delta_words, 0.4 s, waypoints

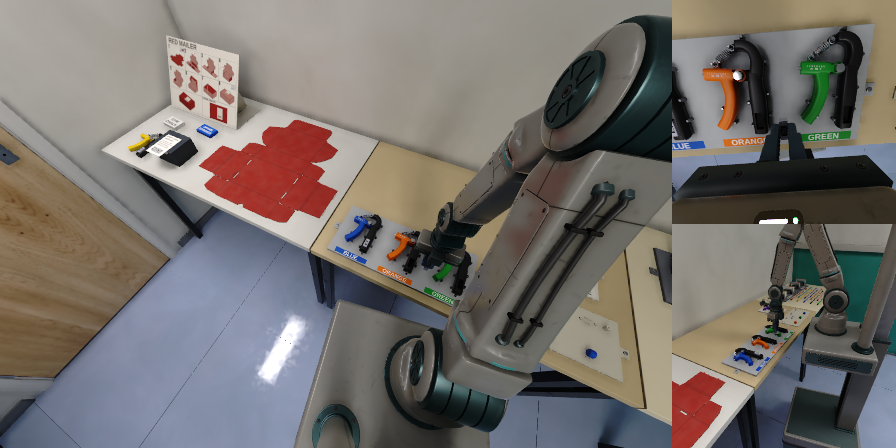R 267 665 303, 1 100 0, 90 -1 -45, 11. Base. Camera 1563, 0 84 55, 100 0 0

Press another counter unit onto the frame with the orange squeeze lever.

R left 35 down 7 away 19 cw 1 close 11 B500500500
